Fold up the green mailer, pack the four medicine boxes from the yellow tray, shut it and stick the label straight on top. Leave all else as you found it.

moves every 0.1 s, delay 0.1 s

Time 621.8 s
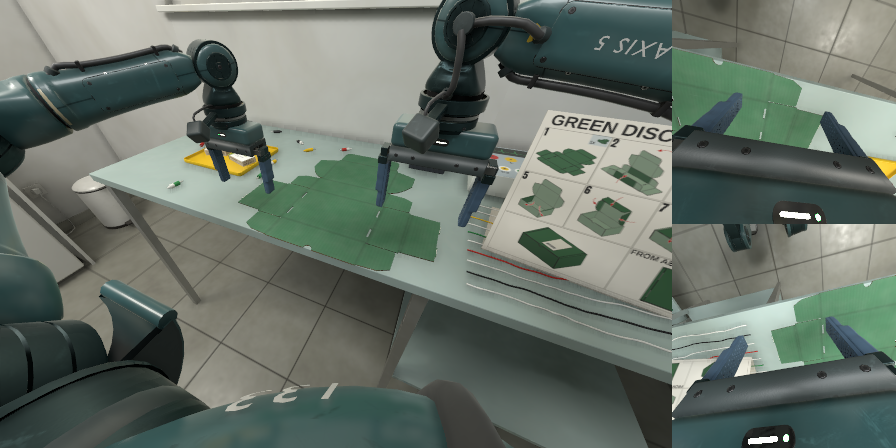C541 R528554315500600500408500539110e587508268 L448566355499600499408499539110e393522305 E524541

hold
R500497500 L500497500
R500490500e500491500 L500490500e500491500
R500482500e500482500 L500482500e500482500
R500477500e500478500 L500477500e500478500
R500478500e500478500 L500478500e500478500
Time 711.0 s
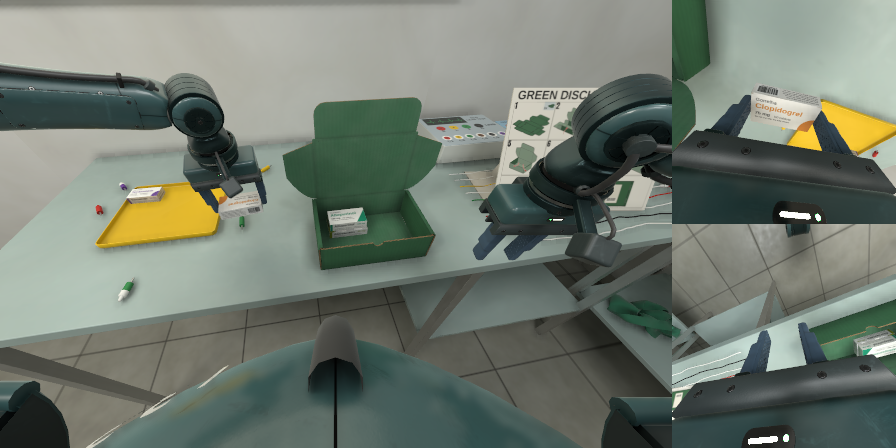C546 R560573301500600509400500500040e626529261 L449580338493597521404499471084e391510283 E500546

L553500493500504500500e536494522
L553500494500503499500e538496521
L552500494500503499500e540497519
L553499494500504500500e542497517
L553500494500504500500e544499514
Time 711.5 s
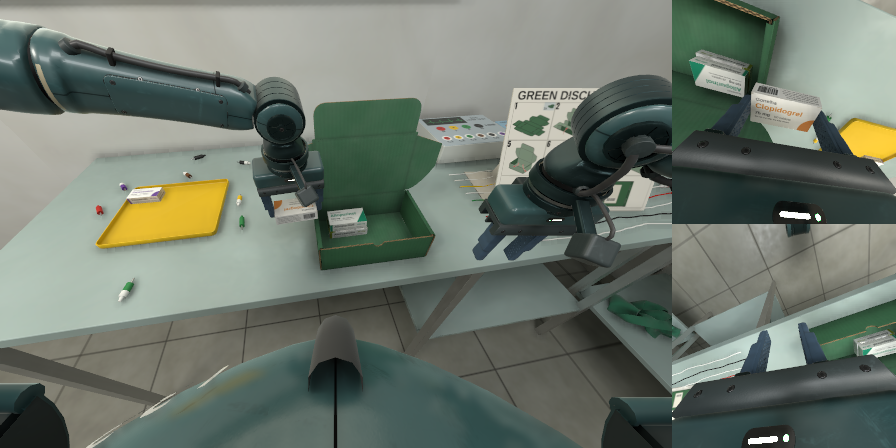C546 R560574301500600509400500500040e626529261 L479580334495597522403500478084e411506295 E500546

L553500494500503499500e544500511
L549506494500503499500
L539520496500503500500
L525535498500502500500
L511545500
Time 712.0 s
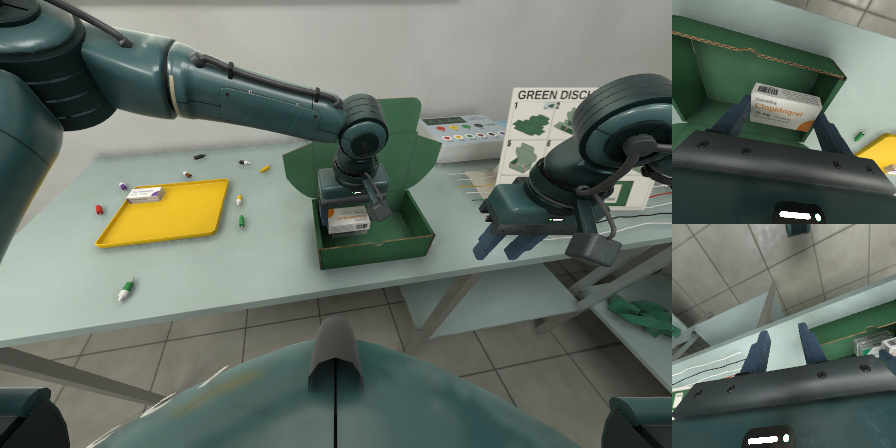C546 R560573301500600509400500500040e626529261 L504586332496598522401499483084e435509302 E500546

L503545500e508520506
L500535500
L500521500
L499509500
hold
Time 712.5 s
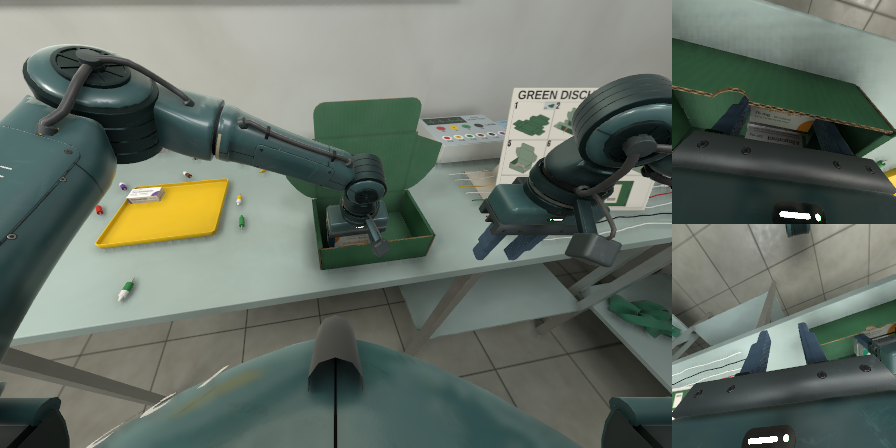C546 R560574301500600509400500500040e626529261 L506604331496597522401500484084e441519305 E500546

hold
hold
L500500500500500500515
hold
hold
hold
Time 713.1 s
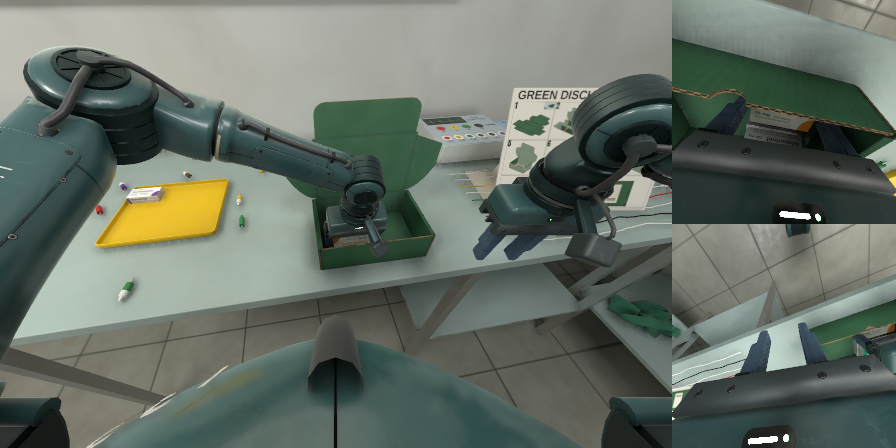C546 R560574301500600509400500500040e626529261 L506604331496597522401500484097e441519306 E500546

L500497500
L500489500
L500476500
L499461500
L493455501501500500503e488474492
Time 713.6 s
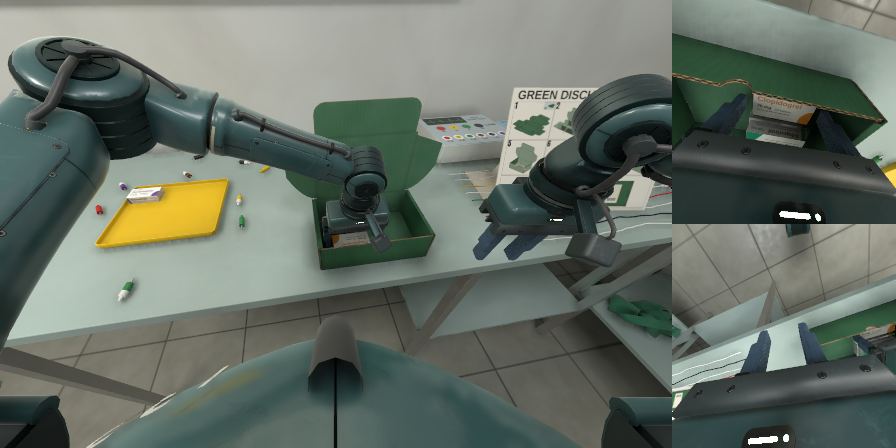C546 R560574301500600509400500500040e626529261 L506599331496597522401500484099e439517305 E500546

L477463504502500501500e476477491
L462476507503500501500e465484490
L453489510503500500500e457490489
L449497511504500500500
L447500511505500501500
